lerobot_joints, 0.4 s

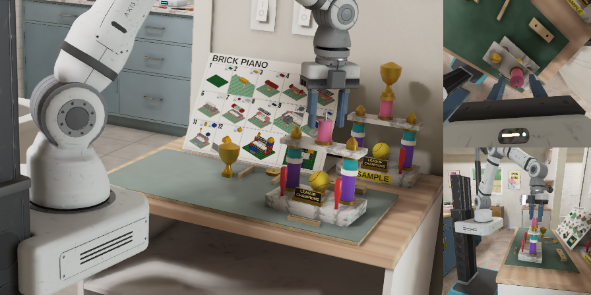R joints 30 25 99 0 55 101, 526 -264 200, 1 0 -100, 76 -65 1, 51. Torso joints 485. Base. Camera -814 -917 568, 79 54 -28, 57 -82 5
{"j1.pos": 29.6, "j2.pos": 25.5, "j3.pos": 98.8, "j4.pos": 0.3, "j5.pos": 55.3, "j6.pos": 101.1, "grip.pos": 47, "t1.pos": 485.5, "forward.pos": 0.0, "left.pos": 0.0, "turn_left.pos": 0.0}

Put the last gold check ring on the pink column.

{"j1.pos": 28.9, "j2.pos": 23.2, "j3.pos": 95.9, "j4.pos": 0.3, "j5.pos": 60.5, "j6.pos": 101.8, "grip.pos": 47, "t1.pos": 485.4, "forward.pos": 0.1, "left.pos": 0.0, "turn_left.pos": 0.0}
